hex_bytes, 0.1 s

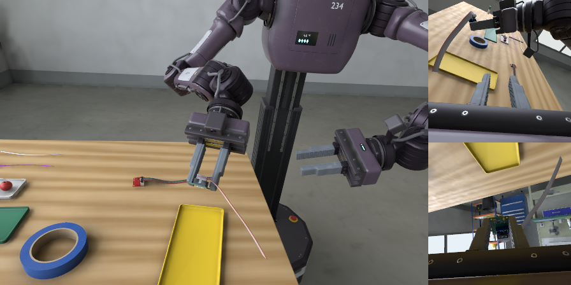R 1 278 368, -23 55 -80, 96 -2 -29, 29. L 201 282 451, -97 25 5, -3 -31 95, 30. Camera 468, 3 48 87, 100 -7 0

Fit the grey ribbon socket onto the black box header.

8007F582B81B8538ABFFC800800800800800800BB1
